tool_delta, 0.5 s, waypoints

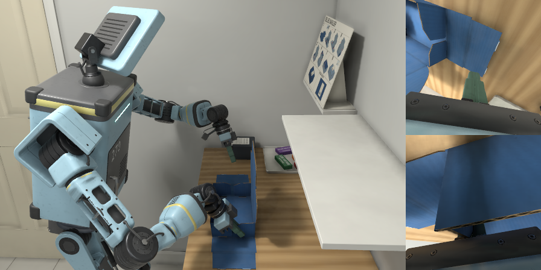R 99 839 1041, 60 80 4, 6 -10 99, 2. L 100 744 1407, 29 89 -35, 6 35 94, 0. Base. Camera 865, -2 41 91, 100 4 0

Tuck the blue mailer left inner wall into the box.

R503498504493498505498 L521568551527505492500
